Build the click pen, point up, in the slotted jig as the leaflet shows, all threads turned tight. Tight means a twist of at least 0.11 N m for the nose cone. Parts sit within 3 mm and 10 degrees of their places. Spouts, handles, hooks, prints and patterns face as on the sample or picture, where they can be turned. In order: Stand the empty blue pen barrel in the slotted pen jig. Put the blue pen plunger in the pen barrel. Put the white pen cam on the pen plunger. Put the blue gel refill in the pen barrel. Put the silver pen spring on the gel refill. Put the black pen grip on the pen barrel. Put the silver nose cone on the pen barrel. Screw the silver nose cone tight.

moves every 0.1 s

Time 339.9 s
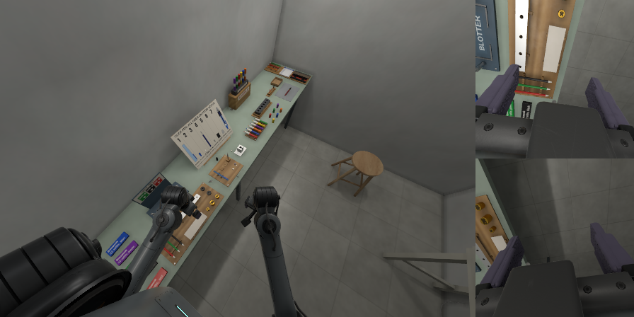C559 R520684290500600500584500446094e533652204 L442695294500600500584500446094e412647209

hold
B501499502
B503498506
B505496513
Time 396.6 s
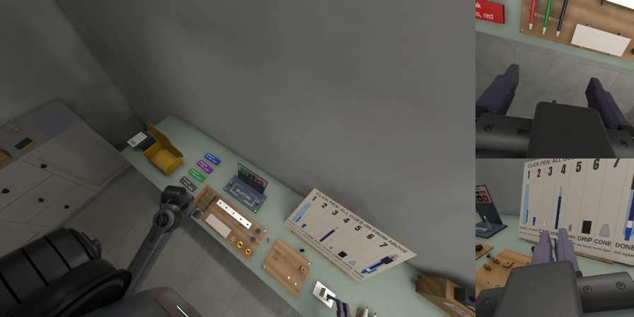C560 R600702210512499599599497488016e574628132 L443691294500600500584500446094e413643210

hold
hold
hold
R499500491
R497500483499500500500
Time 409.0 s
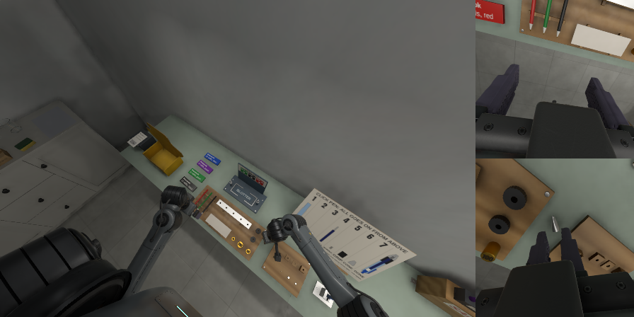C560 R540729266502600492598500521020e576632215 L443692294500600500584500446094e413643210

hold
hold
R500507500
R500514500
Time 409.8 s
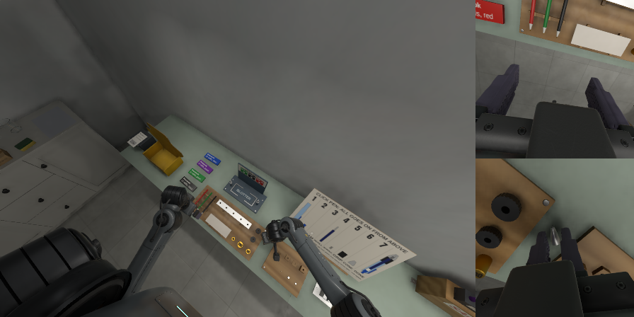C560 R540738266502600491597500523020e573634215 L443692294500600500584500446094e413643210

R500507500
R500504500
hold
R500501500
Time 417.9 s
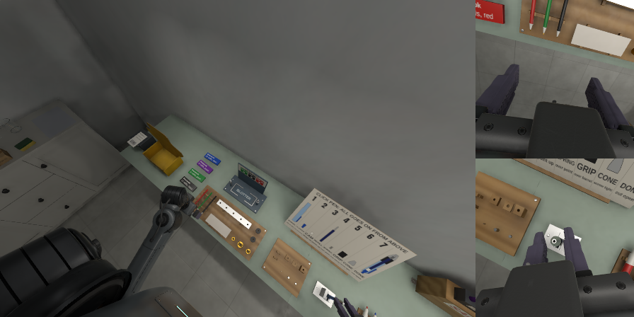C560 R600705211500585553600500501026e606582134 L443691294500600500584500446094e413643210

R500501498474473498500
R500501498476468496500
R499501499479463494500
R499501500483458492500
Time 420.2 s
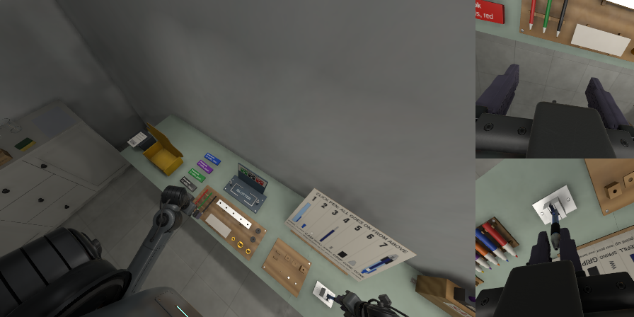C560 R600706210500600500442500582014e610595148 L443692294500600500584500446094e413643210

hold
hold
hold
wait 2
R500500500500522500500
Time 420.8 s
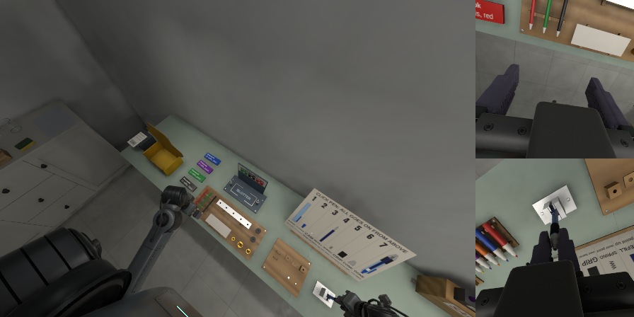C560 R600706210500600500442500582014e610595148 L443692294500600500584500446094e413643210

R500500500500545500500
R500500500500553500500
R500500501500553500500
R500500500500553500500
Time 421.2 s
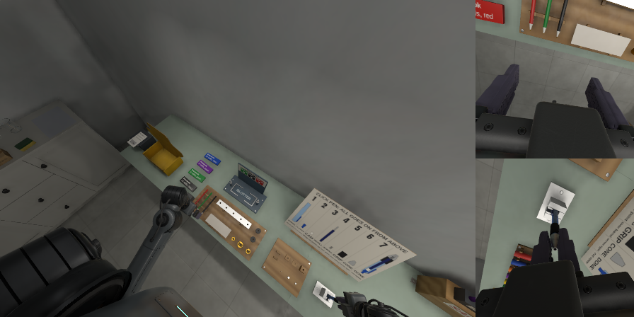C560 R600706210500600500512500599014e609596148 L443692294500600500584500446094e413643210

R500500500500553500500
R500500500500553500500
R500500500500553500500
R500500500500553500500
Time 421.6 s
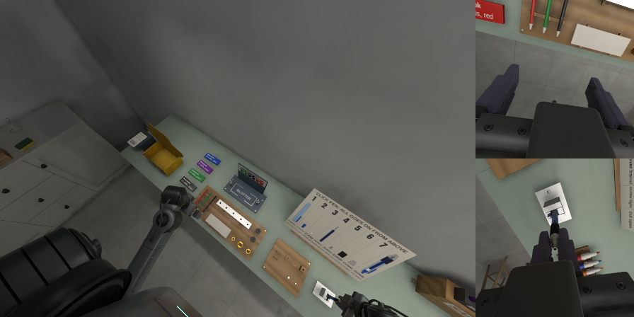C560 R600706210500600500580500560014e608597147 L443692294500600500584500446094e413643210

R500500500500553500500
R500500500500553500500e500501501
R500500500499553500500
R500500500499553500500
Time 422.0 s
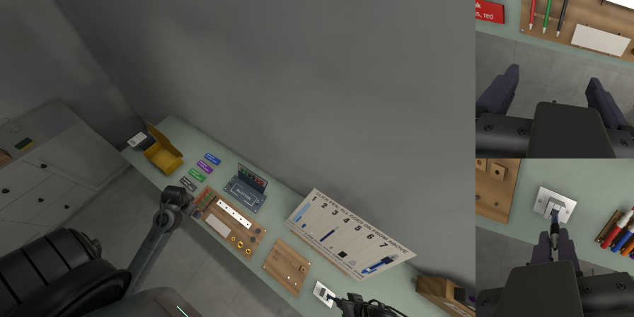C560 R600705210500600500599500485014e608598146 L443691294500600500584500446094e413643210

R500500500500553500500
R500500500500553500500
R500500500500553500500
R500501500500553500500
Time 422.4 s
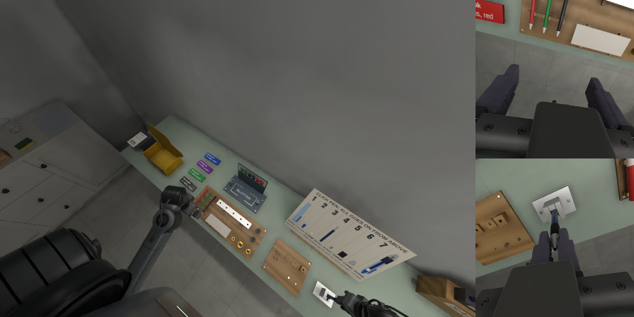C560 R600705210500600500557500418014e607599145 L443691294500600500584500446094e413643210

R500501500500549500510
R500500500500531500508
R500500500500511500500
hold
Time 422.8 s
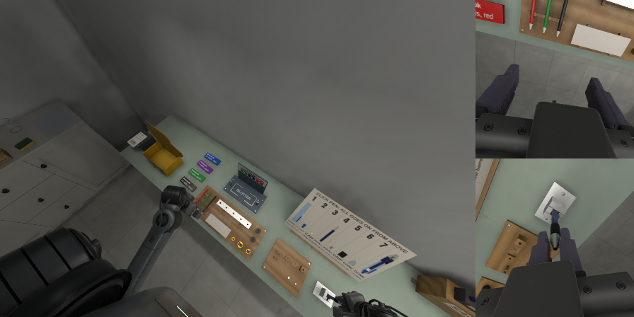C560 R600705210500600500513500401024e606600145 L443691294500600500584500446094e413643210

hold
hold
hold
hold
R500500500500476500500
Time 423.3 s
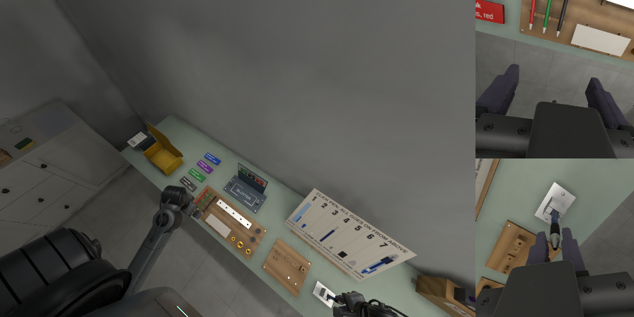C560 R600705210500600500518500402022e606600145 L443691294500600500584500446094e413643210

R500500500500451500500
R500500500500443500500
R500500500500442500500
R500500500500442500500
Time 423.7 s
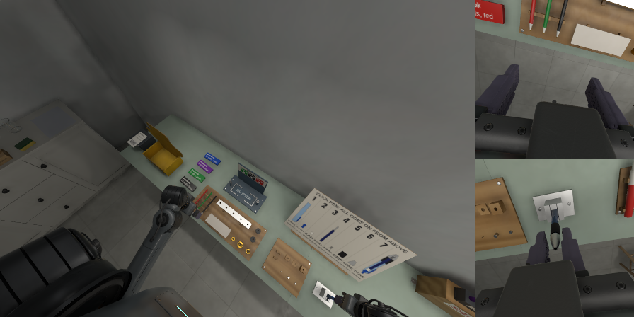C560 R600706210500600500586500450022e607599146 L443691294500600500584500446094e413643210

R500500500500442500500
R500500500500442499500
R500500500500442500500
R501500500500442500500e504493503
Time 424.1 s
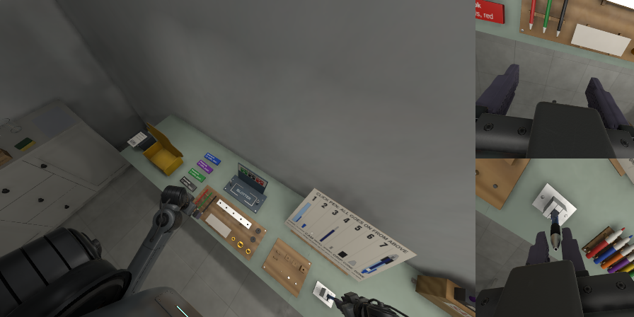C560 R600706210500600500594500534022e608598146 L443691294500600500584500446094e413643210

R501500499500441500500
R500500500500441500500
R499500500500442500500
R500500501500442500500
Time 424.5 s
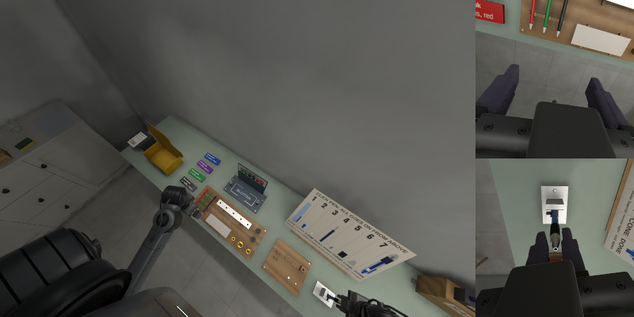C560 R600706210500600500533500594022e609596148 L443692294500600500584500446094e413643210

R500500500500442500500
R500500500500442500500
R500500500500442500500
R500500500500442500500
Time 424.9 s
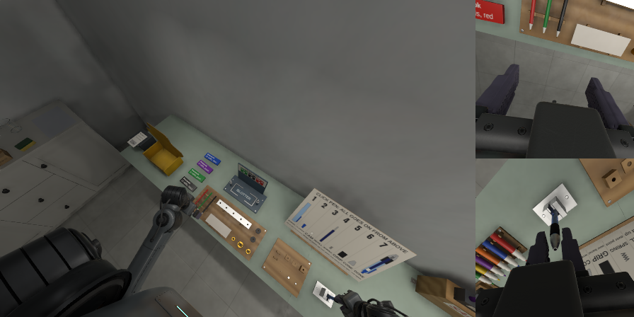C560 R600706210500600500448500586022e609595148 L443692294500600500584500446094e413643210

R500499500500442500500
R500500499500441500500
R500500500500442500500
R500500500500442500500
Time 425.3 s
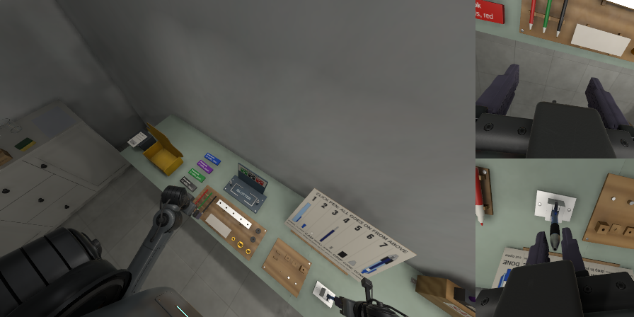C560 R600706210500600500401500515022e610594149 L443692294500600500584500446094e413643210

R500500500500442500500
R500500500500442500500
R500500500500442500500
R500500500500442500500
